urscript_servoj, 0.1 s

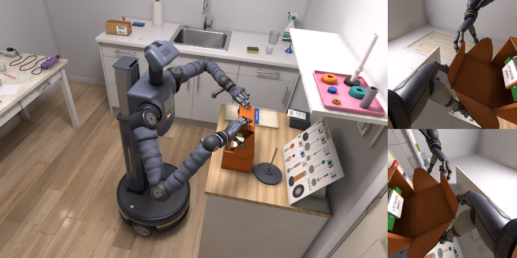R joints 36 40 -16 123 78 -47 -44, 537 -107 265, 73 43 -52, -2 79 62, 96, tips 14 -13 123, 23 105 125, 4 106 125, -13 107 122, -28 104 102. L joints 76 69 -71 132 32 -19 21, 521 117 267, 80 -31 -52, -10 78 -62, 96, tips 15 12 123, 25 -103 125, 6 -106 125, -10 -40 66, -21 -39 59. Torso joints 558. Base. Camera 509 -1112 1079, -17 75 -64, 96 26 6
servoj([0.6262, 0.7024, -0.2736, 2.1443, 1.3631, -0.8194, -0.7733]) # right
rq_move(0) # right
set_thumb([0.014, -0.013, 0.123]) # right
set_index([0.023, 0.105, 0.125]) # right
set_middle([0.004, 0.106, 0.125]) # right
set_ring([-0.013, 0.107, 0.122]) # right
set_little([-0.028, 0.104, 0.102]) # right
servoj([1.3198, 1.2114, -1.2346, 2.3019, 0.5563, -0.3289, 0.3739]) # left
rq_move(0) # left
set_thumb([0.015, 0.012, 0.123]) # left
set_index([0.025, -0.103, 0.125]) # left
set_middle([0.006, -0.106, 0.125]) # left
set_ring([-0.010, -0.040, 0.066]) # left
set_little([-0.021, -0.039, 0.059]) # left
set_torso([0.558])
set_base([0.000, 0.000, 0.0000])

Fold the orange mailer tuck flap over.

servoj([0.4884, 0.6525, -0.2353, 2.1507, 1.3434, -0.6862, -0.8036]) # right
set_thumb([0.015, -0.013, 0.123]) # right
set_index([0.023, 0.100, 0.126]) # right
servoj([0.9930, 1.1742, -1.0132, 2.3088, 0.1344, -0.3038, 0.7028]) # left
set_index([0.024, -0.102, 0.125]) # left
set_middle([0.006, -0.107, 0.125]) # left
set_ring([-0.010, -0.040, 0.065]) # left
set_little([-0.022, -0.039, 0.059]) # left
set_base([0.000, 0.000, -0.0001])
